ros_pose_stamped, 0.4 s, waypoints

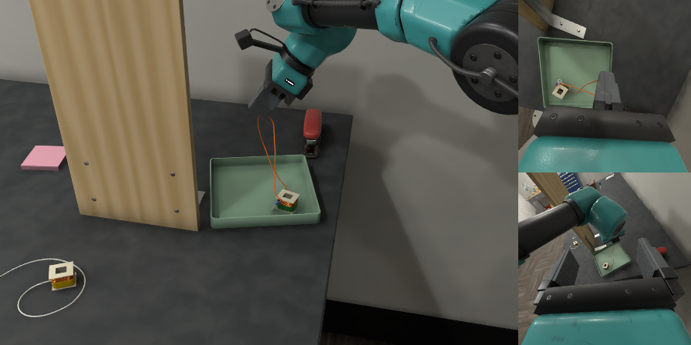R 490 -263 345, 98 3 -18, 0 -98 -18, 94. L 749 -241 153, 55 13 -82, 23 -97 0, 0. Camera 524 600 607, 22 -79 -57, -96 -26 0
right_pose: {position: {x: 0.4899, y: -0.2626, z: 0.3455}, orientation: {x: -0.765, y: 0.058, z: -0.637, w: 0.070}}
right_gripper: {position: 0.0940}
left_pose: {position: {x: 0.7488, y: -0.2411, z: 0.1527}, orientation: {x: -0.948, y: -0.112, z: -0.297, w: 0.035}}
left_gripper: {position: 0.0000}

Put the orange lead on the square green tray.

left_pose: {position: {x: 0.7922, y: -0.2254, z: 0.0962}, orientation: {x: -0.948, y: -0.097, z: -0.301, w: 0.027}}
left_gripper: {position: 0.0003}
